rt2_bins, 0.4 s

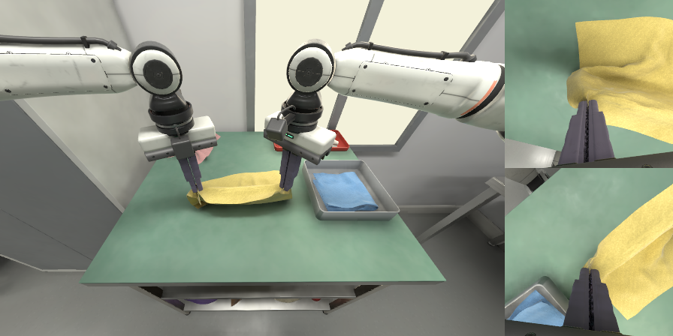R 436 -85 138, 0 0 -100, 71 70 0, 2. L 432 140 136, 0 1 -100, 40 -92 0, 2. Base. Head 0 43. Camera 153 0 456, 73 0 -68, 0 -100 0

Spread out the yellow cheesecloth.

0 93 128 86 128 128 128 255 93 128 86 128 128 128 255 128 128 128 128 128
